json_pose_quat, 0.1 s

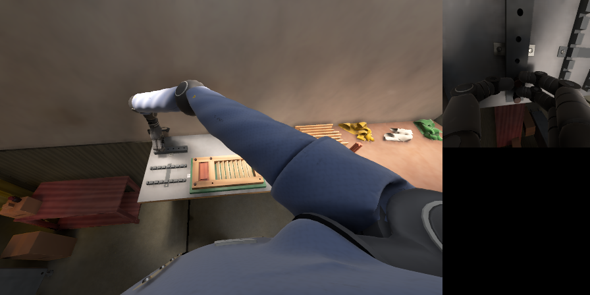R 863 208 39, -21 4 -98, -96 18 21, 4, tips 0 -15 159, 15 13 160, -15 10 160. Base. Head -15 50. Camera 134 -21 837, 61 -17 -77, -26 -97 0
{"arm": {"position": [0.863, 0.208, 0.039], "rotation": [0.067, 0.636, -0.765, -0.081], "gripper": 0.004, "thumb": [0.000, -0.015, 0.159], "index": [0.015, 0.013, 0.160], "middle": [-0.015, 0.010, 0.160]}, "base": [0.000, 0.000, 0.000], "head": [-0.264, 0.881]}

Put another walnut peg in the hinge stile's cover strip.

{"arm": {"position": [0.863, 0.207, 0.043], "rotation": [0.067, 0.636, -0.765, -0.080], "gripper": 0.000, "thumb": [0.000, -0.013, 0.158], "index": [0.015, 0.010, 0.159], "middle": [-0.015, 0.009, 0.160]}}
